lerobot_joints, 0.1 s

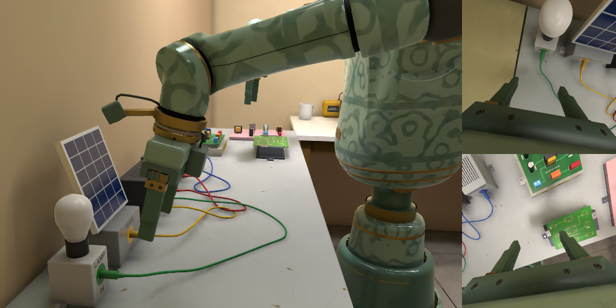R joints 121 69 -125 127 -119 88 -138, 385 -312 205, 8 -1 -100, -19 -98 0, 80. L joints 83 76 -94 91 102 -71 36, 482 493 134, 25 0 -97, -1 -100 0, 80. Torso joints 361. Base. Camera 337 984 358, 8 -96 -26, -100 -9 1
{"right_j1.pos": 121.3, "right_j2.pos": 68.6, "right_j3.pos": -125.1, "right_j4.pos": 127.0, "right_j5.pos": -119.1, "right_j6.pos": 87.7, "right_j7.pos": -138.3, "right_grip.pos": 72, "left_j1.pos": 83.3, "left_j2.pos": 76.5, "left_j3.pos": -93.9, "left_j4.pos": 91.2, "left_j5.pos": 102.0, "left_j6.pos": -70.6, "left_j7.pos": 36.0, "left_grip.pos": 72, "t1.pos": 360.7, "forward.pos": 0.0, "left.pos": 0.0, "turn_left.pos": 0.0}

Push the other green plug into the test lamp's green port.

{"right_j1.pos": 121.3, "right_j2.pos": 68.5, "right_j3.pos": -125.1, "right_j4.pos": 127.0, "right_j5.pos": -119.1, "right_j6.pos": 87.7, "right_j7.pos": -138.3, "right_grip.pos": 72, "left_j1.pos": 86.1, "left_j2.pos": 79.7, "left_j3.pos": -92.9, "left_j4.pos": 95.1, "left_j5.pos": 107.7, "left_j6.pos": -80.4, "left_j7.pos": 39.0, "left_grip.pos": 72, "t1.pos": 360.7, "forward.pos": 0.2, "left.pos": 0.0, "turn_left.pos": 0.0}
